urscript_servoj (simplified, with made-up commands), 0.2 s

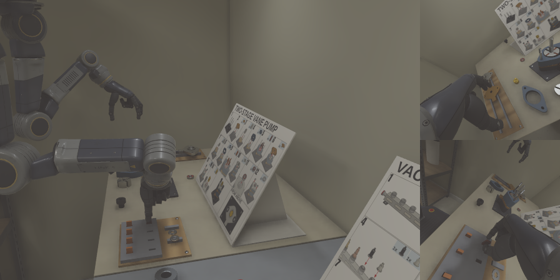R joints 20 14 -11 75 42 -98 -93, 397 -151 892, -9 6 -99, 3 100 6, 5, tips 15 32 125, 16 61 126, 7 44 74, -10 41 65, -21 39 59. L joints 33 -1 11 125 25 -95 -35, 349 343 1052, 1 0 -100, -100 0 -1, 81, tips 15 1 124, 24 -95 126, 7 -95 126, -10 -40 66, -22 -39 60. Torso joints 751. Base. Camera 383 -959 1308, 21 94 -27, 97 -22 -2
right: servoj([0.3458, 0.2444, -0.1984, 1.3126, 0.7399, -1.7109, -1.6218])
right: rq_move(241)
right: set_thumb([0.015, 0.032, 0.125])
right: set_index([0.016, 0.061, 0.126])
right: set_middle([0.007, 0.044, 0.074])
right: set_ring([-0.010, 0.041, 0.065])
right: set_little([-0.021, 0.039, 0.059])
left: servoj([0.5789, -0.0157, 0.1919, 2.1867, 0.4437, -1.6563, -0.6101])
left: rq_move(40)
left: set_thumb([0.015, 0.001, 0.124])
left: set_index([0.024, -0.095, 0.126])
left: set_middle([0.007, -0.095, 0.126])
left: set_ring([-0.010, -0.040, 0.066])
left: set_little([-0.022, -0.039, 0.060])
set_torso([0.751])
set_base([0.000, 0.000, 0.0000])

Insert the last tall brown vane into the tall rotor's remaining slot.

right: servoj([0.3462, 0.2441, -0.1983, 1.3135, 0.7398, -1.7111, -1.6216])
right: rq_move(255)
right: set_thumb([0.015, 0.038, 0.125])
right: set_index([0.017, 0.056, 0.126])
right: set_middle([0.006, 0.044, 0.073])
right: set_ring([-0.010, 0.041, 0.066])
right: set_little([-0.021, 0.040, 0.059])
left: set_thumb([0.015, 0.002, 0.124])
left: set_little([-0.021, -0.039, 0.059])
set_base([0.000, 0.000, -0.0004])
